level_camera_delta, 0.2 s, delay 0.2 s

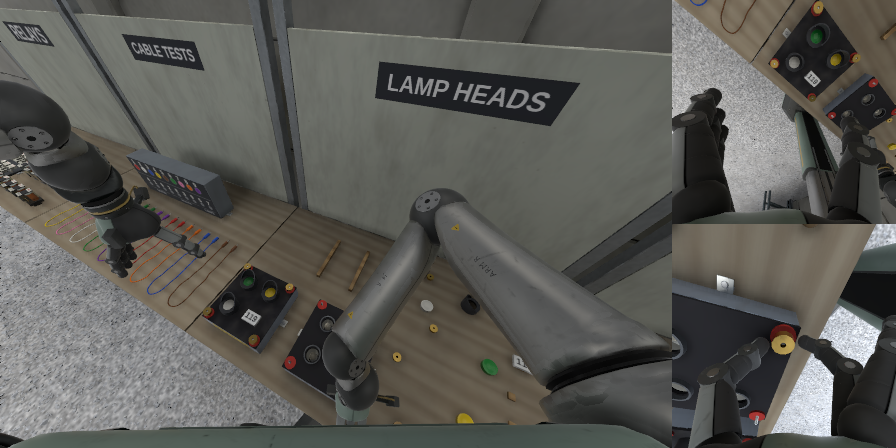R 39 718 69, 0 100 0, -10 0 -99, 32, tips 0 -26 145, 23 100 131, 0 24 147, -23 101 131. L -382 410 286, 0 100 -1, 98 0 18, 126, tips 0 76 145, 23 -74 147, 0 -74 147, -23 -74 147. Base. Camera 801, 0 73 69, 100 0 0

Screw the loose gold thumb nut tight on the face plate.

R500500500500399501499t500500500i500502498m500500500r500502499 L500500500 B500500500
